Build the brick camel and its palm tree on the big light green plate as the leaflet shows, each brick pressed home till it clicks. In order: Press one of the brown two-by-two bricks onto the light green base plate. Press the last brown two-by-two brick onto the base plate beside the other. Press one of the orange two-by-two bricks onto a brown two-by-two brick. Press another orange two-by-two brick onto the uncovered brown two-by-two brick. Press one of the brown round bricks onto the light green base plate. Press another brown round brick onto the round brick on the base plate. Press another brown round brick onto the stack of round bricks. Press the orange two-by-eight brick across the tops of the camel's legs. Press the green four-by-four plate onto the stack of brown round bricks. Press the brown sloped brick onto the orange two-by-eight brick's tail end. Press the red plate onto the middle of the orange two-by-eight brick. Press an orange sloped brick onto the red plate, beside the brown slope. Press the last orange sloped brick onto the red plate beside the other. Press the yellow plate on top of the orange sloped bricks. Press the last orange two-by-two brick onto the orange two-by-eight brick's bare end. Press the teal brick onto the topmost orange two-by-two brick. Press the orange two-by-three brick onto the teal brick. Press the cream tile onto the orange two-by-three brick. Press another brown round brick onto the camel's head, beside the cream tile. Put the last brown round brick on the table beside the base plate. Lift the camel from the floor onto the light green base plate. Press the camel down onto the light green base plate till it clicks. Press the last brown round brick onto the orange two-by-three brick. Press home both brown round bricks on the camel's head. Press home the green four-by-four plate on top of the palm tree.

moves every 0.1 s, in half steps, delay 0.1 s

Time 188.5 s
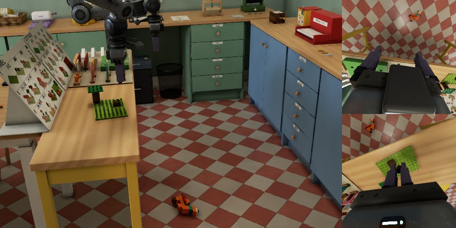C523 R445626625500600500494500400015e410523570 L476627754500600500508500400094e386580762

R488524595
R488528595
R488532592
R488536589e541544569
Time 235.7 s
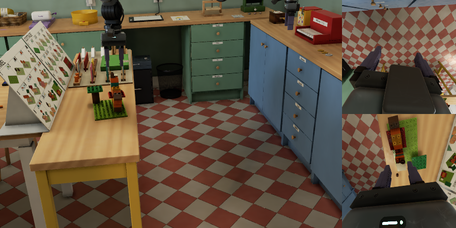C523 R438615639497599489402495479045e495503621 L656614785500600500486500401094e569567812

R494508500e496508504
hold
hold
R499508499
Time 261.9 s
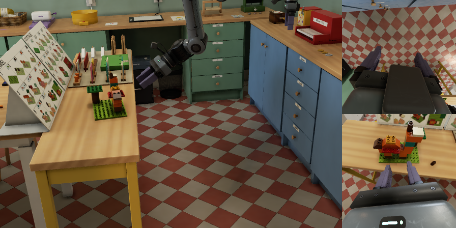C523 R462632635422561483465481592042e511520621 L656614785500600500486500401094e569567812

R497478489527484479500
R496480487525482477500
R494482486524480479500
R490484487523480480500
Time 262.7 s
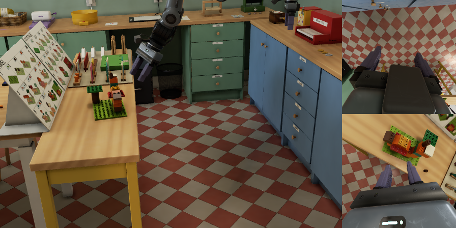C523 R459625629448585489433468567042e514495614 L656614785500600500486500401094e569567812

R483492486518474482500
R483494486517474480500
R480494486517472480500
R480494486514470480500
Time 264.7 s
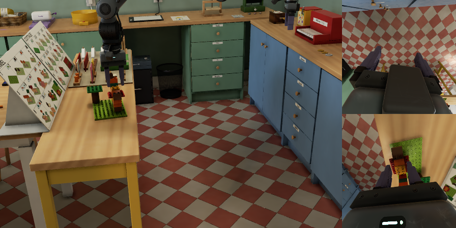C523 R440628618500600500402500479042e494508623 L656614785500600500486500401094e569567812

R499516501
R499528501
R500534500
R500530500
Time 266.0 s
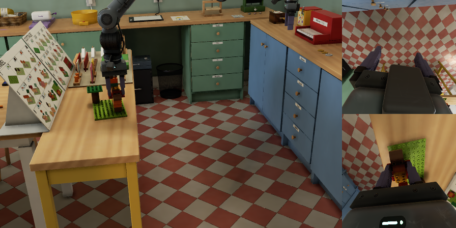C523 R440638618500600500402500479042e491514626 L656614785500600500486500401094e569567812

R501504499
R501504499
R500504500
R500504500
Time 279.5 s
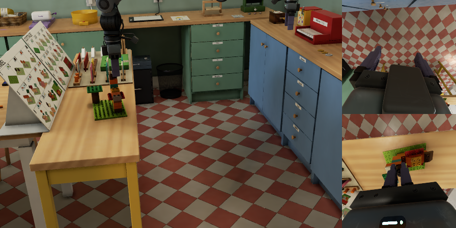C523 R439624636500600500520500402015e496508622 L656614785500600500486500401094e569567812

hold
hold
hold
R500506500
R500508500
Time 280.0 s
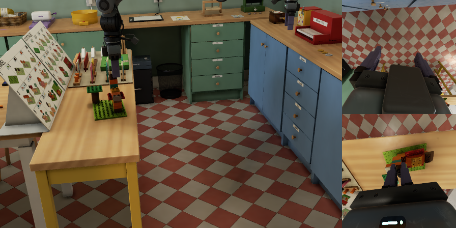C523 R439625636500600500520500402015e495509623 L656614785500600500486500401094e569567812

R500508500
R500510500
R500506500
R500502500
hold
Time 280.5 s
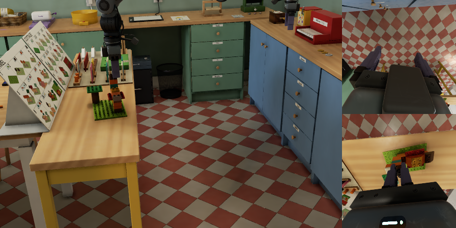C523 R439625636500600500520500402015e495509623 L656614785500600500486500401094e569567812

hold
R500502500500500500510
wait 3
R500500500
hold
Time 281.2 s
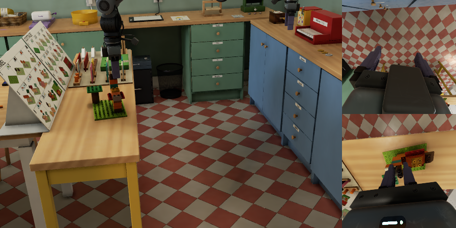C523 R439625636500600500520500402025e495509623 L656614785500600500486500401094e569567812

R500494500
R500488500
R499482499
R496480499
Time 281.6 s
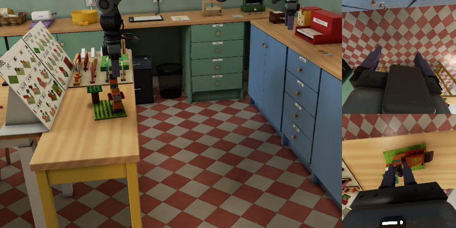C523 R439623636500600500520500402025e496508622 L656614785500600500486500401094e569567812

R490484499
R484492499
R484496499
R490498499
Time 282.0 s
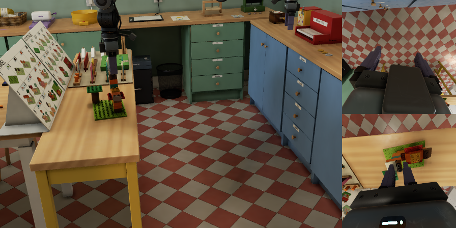C523 R436620636500600500520500402025e495508622 L656614785500600500486500401094e569567812

hold
hold
R501500501500500500475
hold
hold
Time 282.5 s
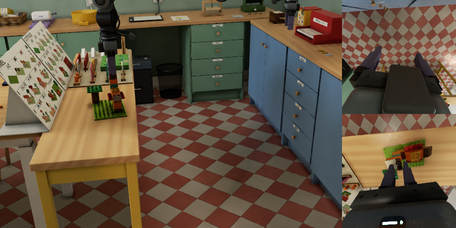C523 R436620636500600500520500402025e494508623 L656614785500600500486500401094e569567812

hold
hold
hold
hold
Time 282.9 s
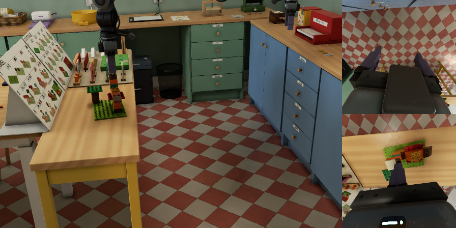C523 R436620636500600500520500402000e494508623 L656614785500600500486500401094e569567812

hold
R499506499
R499510499
R500510500
R500510500
R501512501
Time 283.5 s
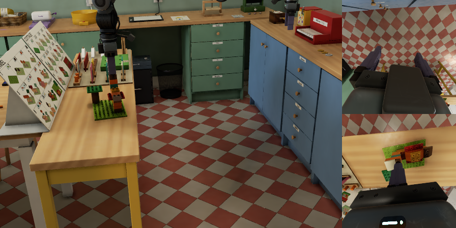C523 R435621635500600500520501402000e494508623 L656614785500600500486500401094e569567812

hold
R503508500
R503504500
R501498499
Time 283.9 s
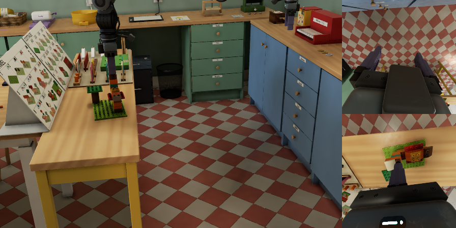C523 R435621635500600501520501402000e494508623 L656614785500600500486500401094e569567812

R501492499
hold
hold
hold
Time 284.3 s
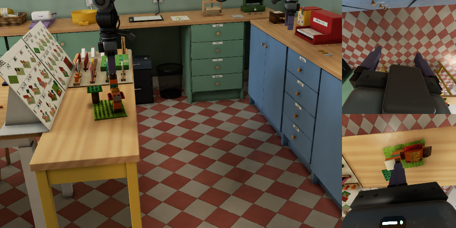C523 R436620635500600500520500402000e494508623 L656614785500600500486500401094e569567812

R500488500
R501472501500500500540
R508452500500500500540
R521440501500500500540
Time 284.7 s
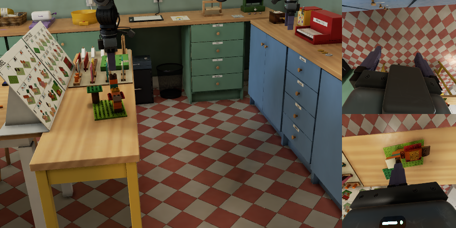C523 R436616635500600500520500402000e495506622 L656614785500600500486500401094e569567812

R542446500500500500540
R562462500500500500540
R574476500500500497540
R571486500501500499540
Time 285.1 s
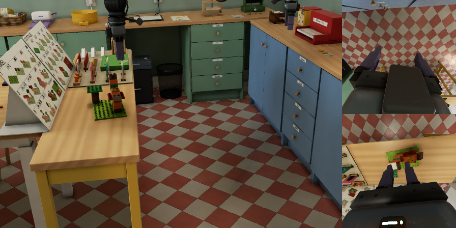C523 R447605635500600500520500402040e504496617 L656614785500600500486500401094e569567812

R554494500500500500540
R535498501500500500532
R516498501
R504500499
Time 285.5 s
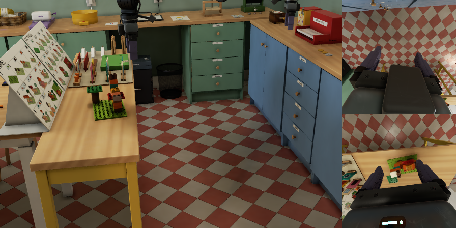C523 R458604635500600500520500402094e512489614 L656614785500600500486500401094e569567812

hold
hold
R492494503500500500460
R477490506500500500460
R449500512500500500460
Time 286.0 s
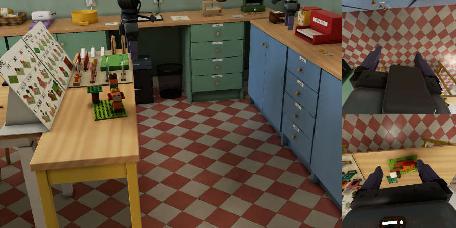C523 R456603636500600500520500402094e511490614 L656614785500600500486500401094e569567812

R425516516
R411530522500500500460
R405538522500500500460e428574539
R407546520500500500460
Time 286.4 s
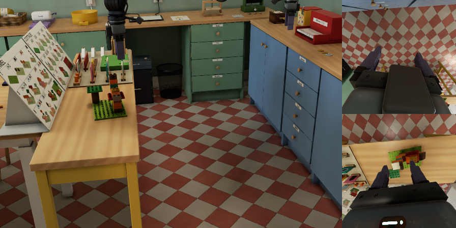C523 R442606639500600500520500402054e501499618 L656614785500600500486500401094e569567812

R412554520500500500460
R417562519499500501460
R427570517499500501470
R446580512
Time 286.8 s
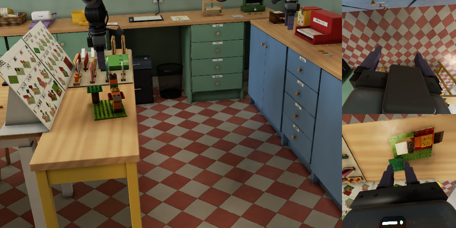C523 R422618643500600501520501402025e485514630 L656614785500600500486500401094e569567812

R468582507
R484564501
R494542497
R499520496
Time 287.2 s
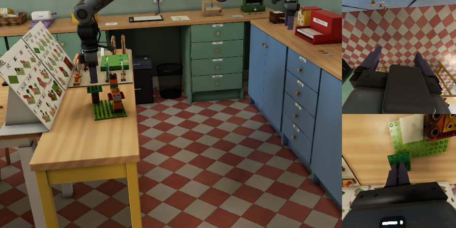C523 R414636646500600501520501402008e474525645 L656614785500600500486500401094e569567812

hold
hold
R499506499
R499510499
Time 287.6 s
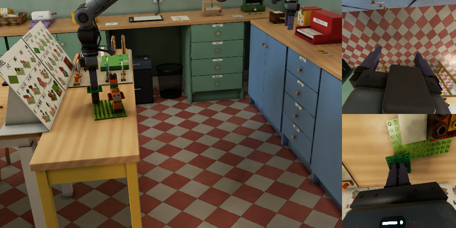C523 R414637645500600501520500402008e474525646 L656614785500600500486500401094e569567812

R499512499
R500512500
R500512500
R501514501
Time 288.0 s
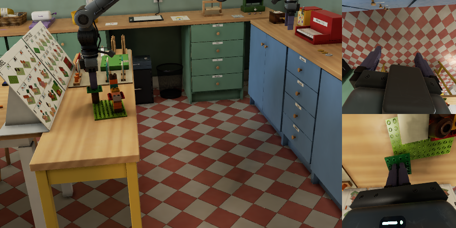C523 R413639645500600500520500402008e473526647 L656614785500600500486500401094e569567812

R503510500
R503504500
R503498500
R503492500
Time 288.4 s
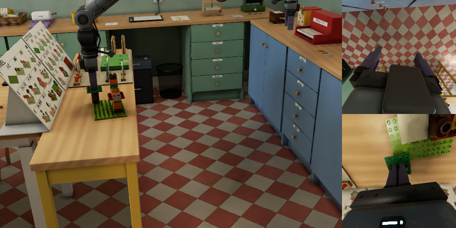C523 R413639645500600500520500402007e473526647 L656614785500600500486500401094e569567812

R500492500
R499496499
hold
hold
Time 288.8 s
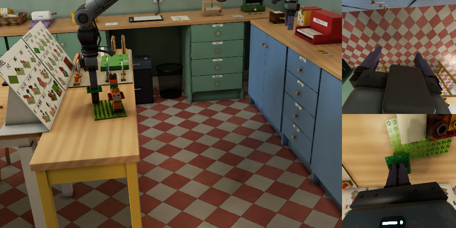C523 R413638645500600500520500402008e474526646 L656614785500600500486500401094e569567812

R500486500
R501466501
R507442499
R518422496499500499540
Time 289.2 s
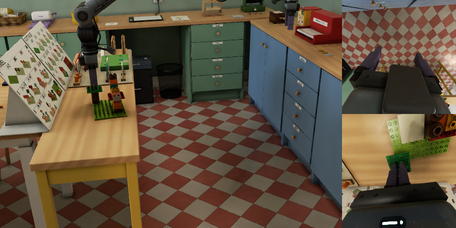C523 R414633645500600500520500402008e476521641 L656614785500600500486500401094e569567812

R540416491499500499540
R559420491500500500540
R576432488501500499540
R583442487501500499540
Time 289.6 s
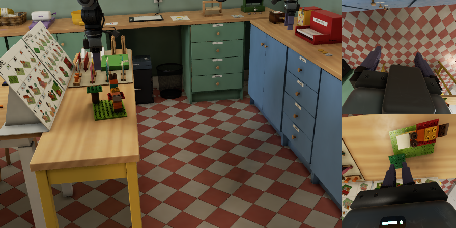C523 R422616644499600499520499402027e485512629 L656614785500600500486500401094e569567812

R589448487501500499540
R593456485501500499538
R589468487
R582478488
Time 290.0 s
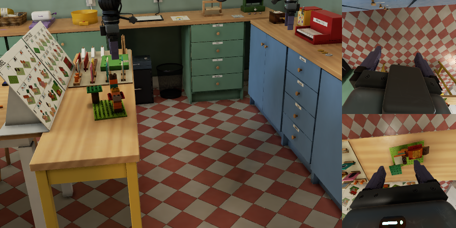C523 R441604641500600499520500402085e501499618 L656614785500600500486500401094e569567812

R555494493
R530508496
R511508500
R503502500
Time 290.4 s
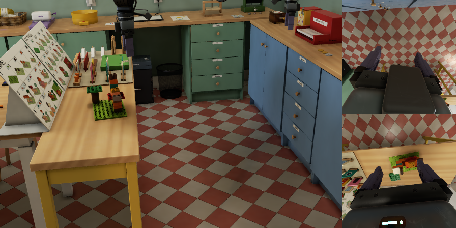C523 R454602639500600500520500402094e509491615 L656614785500600500486500401094e569567812

hold
hold
hold
hold
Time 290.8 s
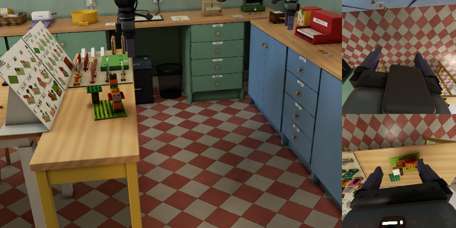C523 R454603639500600500520500402094e510491615 L656614785500600500486500401094e569567812

hold
hold
hold
hold
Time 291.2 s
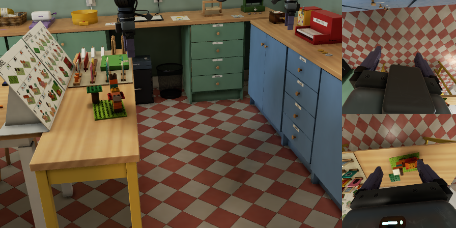C523 R454603639500600500520500402094e510491615 L656614785500600500486500401094e569567812

done
